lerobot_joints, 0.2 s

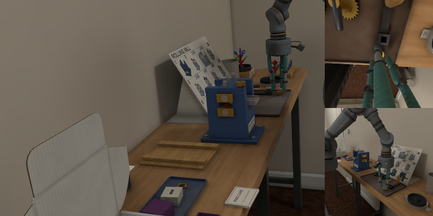R joints 85 -48 36 111 -10 39 -96, 358 -368 43, 0 0 -100, 76 -65 0, 37. Torso joints 743. Base. Camera 82 1393 511, 41 -87 -28, -91 -39 -12
{"j1.pos": 85.1, "j2.pos": -48.4, "j3.pos": 35.9, "j4.pos": 110.6, "j5.pos": -9.7, "j6.pos": 38.9, "j7.pos": -96.1, "grip.pos": 29, "t1.pos": 743.1, "forward.pos": 0.0, "left.pos": 0.0, "turn_left.pos": 0.0}

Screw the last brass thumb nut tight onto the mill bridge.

{"j1.pos": 85.0, "j2.pos": -48.3, "j3.pos": 37.9, "j4.pos": 110.3, "j5.pos": -9.3, "j6.pos": 37.4, "j7.pos": -96.1, "grip.pos": 29, "t1.pos": 743.1, "forward.pos": 0.0, "left.pos": 0.0, "turn_left.pos": 0.0}
